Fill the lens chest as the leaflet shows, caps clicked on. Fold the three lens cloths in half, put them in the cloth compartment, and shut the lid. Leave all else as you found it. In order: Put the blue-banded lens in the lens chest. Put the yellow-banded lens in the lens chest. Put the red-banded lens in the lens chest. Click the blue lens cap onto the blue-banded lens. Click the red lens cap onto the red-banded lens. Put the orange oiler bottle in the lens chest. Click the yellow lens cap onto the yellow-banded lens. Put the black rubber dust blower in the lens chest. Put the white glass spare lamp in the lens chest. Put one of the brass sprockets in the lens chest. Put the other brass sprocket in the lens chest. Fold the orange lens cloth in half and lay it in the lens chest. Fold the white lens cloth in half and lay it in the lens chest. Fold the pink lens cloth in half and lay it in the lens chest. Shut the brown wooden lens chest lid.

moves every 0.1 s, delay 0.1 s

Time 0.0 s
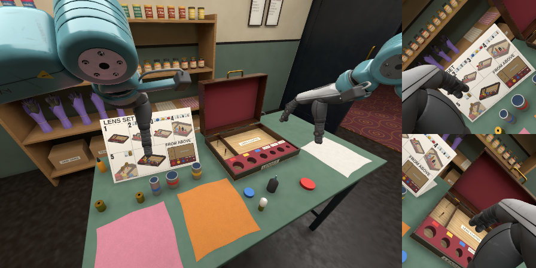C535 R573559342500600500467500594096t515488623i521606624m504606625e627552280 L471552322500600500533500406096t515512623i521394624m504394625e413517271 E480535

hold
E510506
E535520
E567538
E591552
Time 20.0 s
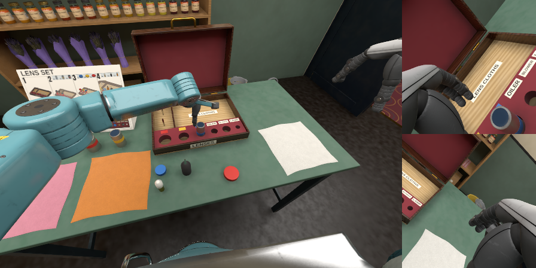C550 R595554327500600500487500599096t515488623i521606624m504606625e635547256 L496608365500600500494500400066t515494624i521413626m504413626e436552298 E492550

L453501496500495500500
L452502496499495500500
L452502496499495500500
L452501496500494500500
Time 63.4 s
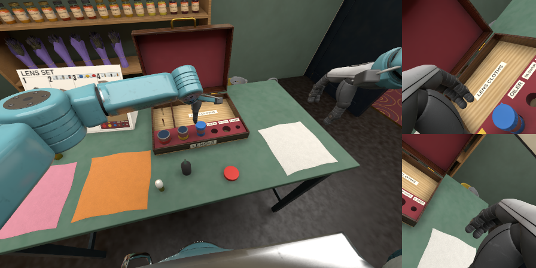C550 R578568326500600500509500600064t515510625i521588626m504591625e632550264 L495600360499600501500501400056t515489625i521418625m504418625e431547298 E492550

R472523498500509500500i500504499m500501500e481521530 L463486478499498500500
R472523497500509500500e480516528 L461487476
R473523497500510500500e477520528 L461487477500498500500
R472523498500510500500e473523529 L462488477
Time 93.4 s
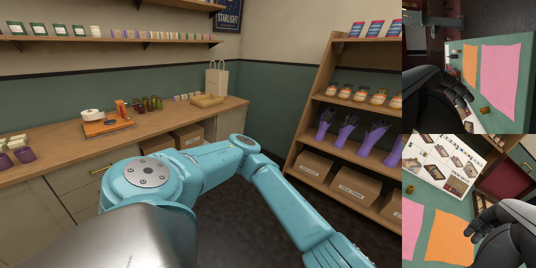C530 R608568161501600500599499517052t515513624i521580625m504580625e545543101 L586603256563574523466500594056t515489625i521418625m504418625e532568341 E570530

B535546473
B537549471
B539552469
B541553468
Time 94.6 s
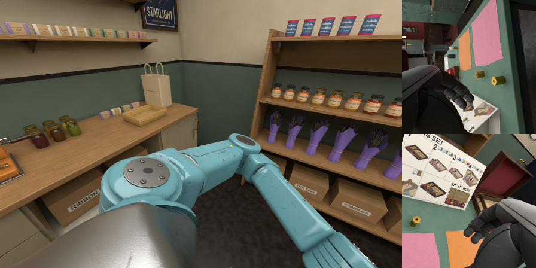C530 R608568161501600499599499517052t515513624i521580625m504580625e546543099 L586603256563574523466500594056t515489625i521418625m504418625e530568338 E570530

B540553469
B538550470
B536547472
B533544474
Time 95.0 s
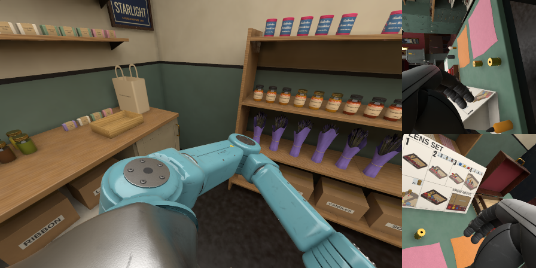C530 R608568161501600499599499517052t515513624i521580625m504580625e546543098 L586603256563574523466500594056t515489625i521418625m504418625e530567338 E570530

B530541475
B528538477
B525534480
B522529483
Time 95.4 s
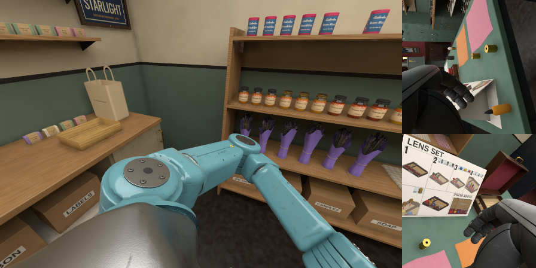C530 R608568161501600499599499517052t515513624i521580625m504580625e546543099 L586603256563574523466500594056t515489625i521418625m504418625e530568338 E570530

B518525485
B515521488
B511516491
B507510494
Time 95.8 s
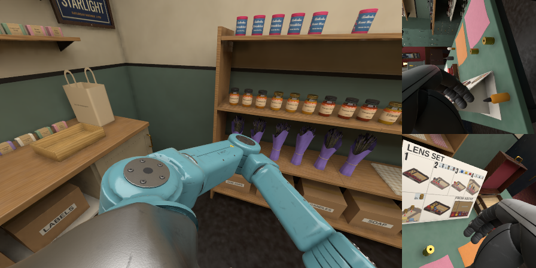C530 R608568161501600499599499517052t515513624i521580625m504580625e546543099 L586603256563574522466500594056t515489625i521418625m504418625e531568339 E570530

B504505497
hold
hold
hold
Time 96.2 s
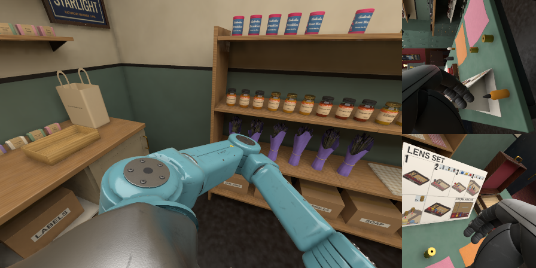C530 R608568161501600499599499517052t515513624i521580625m504580625e546543099 L586603256563574523466500594056t515489625i521418625m504418625e530568338 E570530

hold
E498500
E485502
E460506
E428512
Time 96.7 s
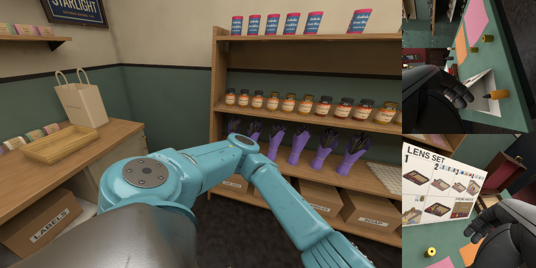C530 R609568163501600499598499519052t515513624i521580625m504580625e548543100 L585603258563574524465500594056t515489625i521418625m504418625e528567339 E569530

E397517
E371521
E355523
E349524
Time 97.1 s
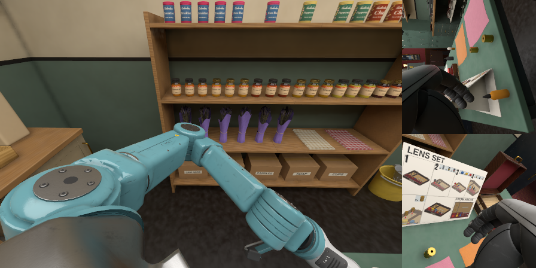C534 R626566209501600500584499555052t515513624i521580625m504580625e593542127 L567602288549574546432500573056t515489625i521418625m504418625e484566341 E547534

E354523
E369521
E394517
E426512
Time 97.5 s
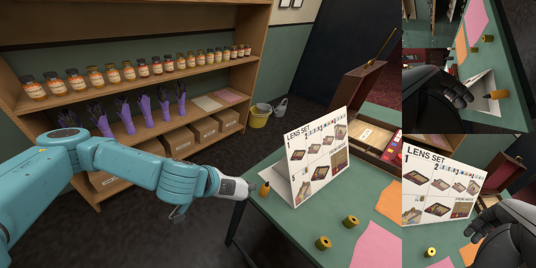C539 R612564287501600500534499594052t515513624i521580625m504580625e635540202 L519600316512574566402500518056t515489625i521418625m504418625e420564309 E510540

hold
hold
hold
hold
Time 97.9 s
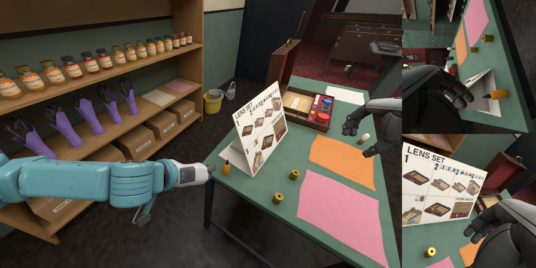C542 R594563313501600501510499600052t515513624i521580625m504580625e637539237 L496599317495574567400500493056t515489625i521418625m504418625e403563286 E495542

hold
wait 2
R497501501500499500500t500502500i500499500m500499500
R494503503500498500500t500506499i500496500m500498499
R489507506500496500500t500501500i500499500m500499500
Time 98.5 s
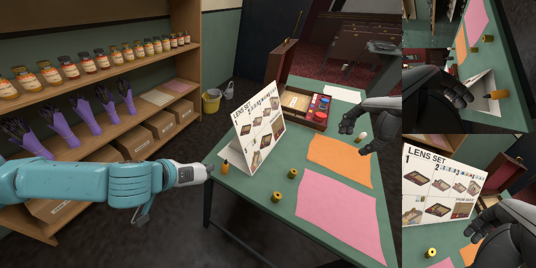C542 R592564315501600501508499600049t515515624i521579625m504579625e637539239 L496599317495574567400500492056t515489625i521418625m504418625e402563286 E495542

R483510508500494500500
R476513511500492500500
R471516514500490500500
R467519516500489500500
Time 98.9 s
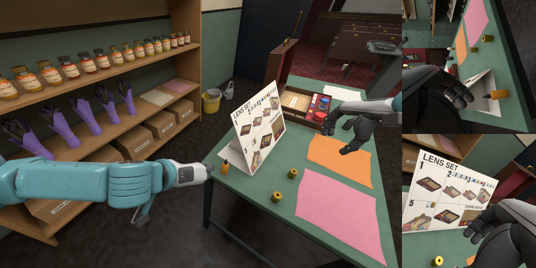C542 R585568318501600500499500600049t515515624i521579625m504579625e637539244 L496599317495574567400500492056t515489625i521418625m504418625e402563286 E495542

R464520518500488500500
R463521518500487501500
R463521518500487501500
R463521518500487500500
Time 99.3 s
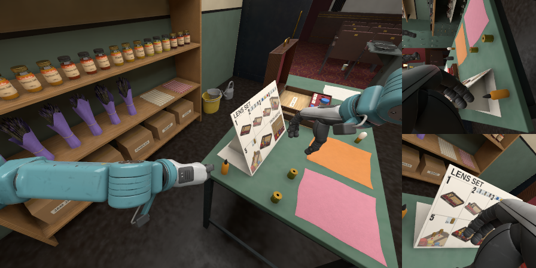C542 R568578327500600500479500598050t515514624i521579625m504579625e633541261 L496599317495574567400500492056t515489625i521418625m504418625e402563286 E495542

R462521518500487500500
R463521518501487501500e483507531
R463521518501487501500e480507531
R463520518500488500500
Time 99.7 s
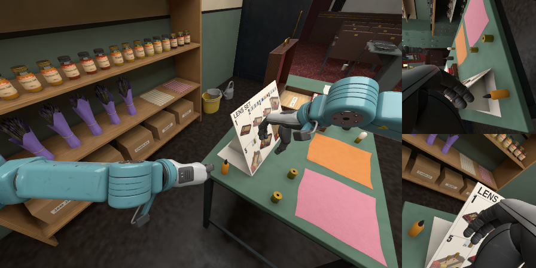C542 R554586334500600500463500593050t515514624i521579625m504579625e627544272 L496599317495574567400500492056t515489625i521418625m504418625e402563285 E495542

R463521518500488500500
R465522517501487500500
R468524517501487501500
R472528516500490501500
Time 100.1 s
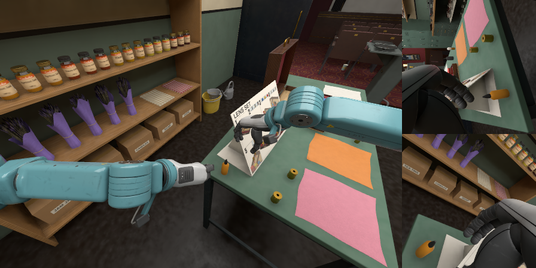C542 R538596342500600500444500583050t515514624i521579625m504579625e615549287 L496599317495574567400500492056t515489625i521418625m504418625e402563286 E495542

R477532515500494500500
R484534512500497500500
R489533510
R494529508
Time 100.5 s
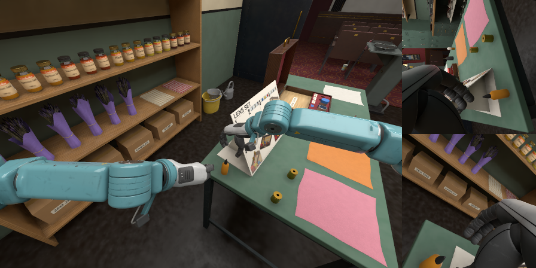C542 R530608347500600499439501580050t515514624i521579625m504579625e609554292 L496599317495574567400500492056t515489625i521418625m504418625e402563285 E495542

R496524506
R498517504
R499510503
hold
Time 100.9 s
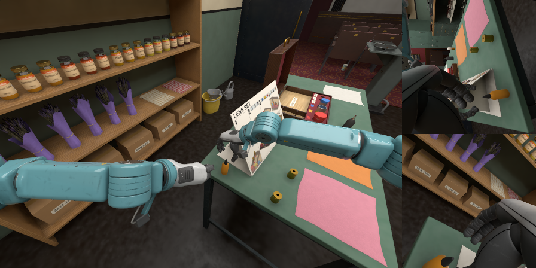C542 R529617349500600500439500580050t515514624i521579625m504579625e606559293 L496599317495574567400500492056t515489625i521418625m504418625e402563285 E495542

hold
hold
R500502500t500501500
R500504500t501507499i500496500m500497499
R500508500t500502500i500498500m500498500
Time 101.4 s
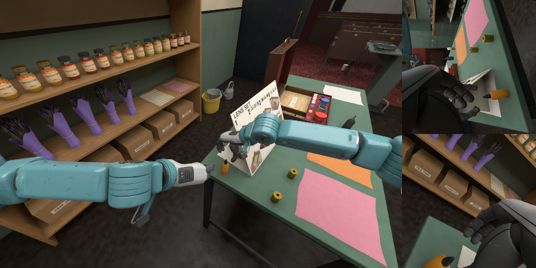C542 R529618350500600500439500580050t515514624i521579625m504579625e605560293 L496599317495574567400500492056t515489625i521418625m504418625e402563286 E495542

R500512500t500506500i500496500m500498500
R500518500t501513498i500491499m500495499
R500521499t500499500i500500501m500499500
R500523499501500500500
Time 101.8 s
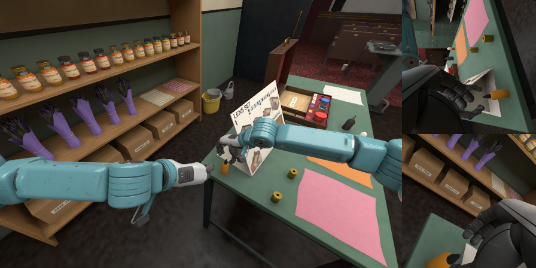C542 R529623350500600500439500580037t515522624i521574625m504576625e605562293 L496599317495574567400500492056t515489625i521418625m504418625e402563286 E495542

R500523500
R500519500
R500515500i500500499
R500510500
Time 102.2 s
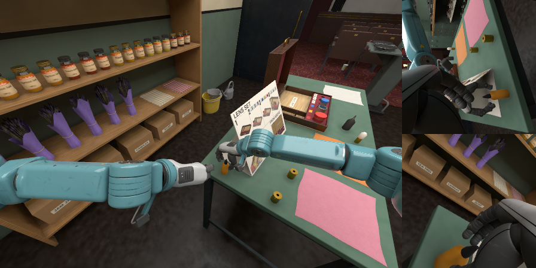C542 R529633349500600500439500580043t515518624i521576626m504576625e603567292 L496599317495574567400500492056t515489625i521418625m504418625e402563285 E495542

R500506499
R500503500
hold
R500500500
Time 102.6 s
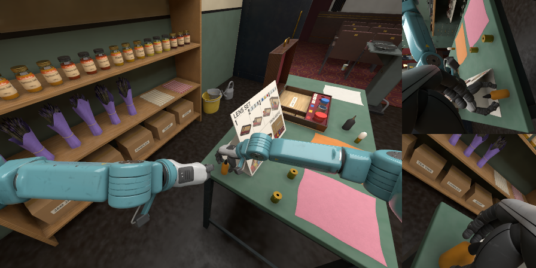C542 R529636349500600501440500580043t515518624i521576625m504576625e603568292 L496599317495574567400500492056t515489625i521418625m504418625e402563286 E495542

hold
hold
Rt500505500i500495500m500495500
Rt500511500i500490500m500489500
Rt500511500i500489500m500488500
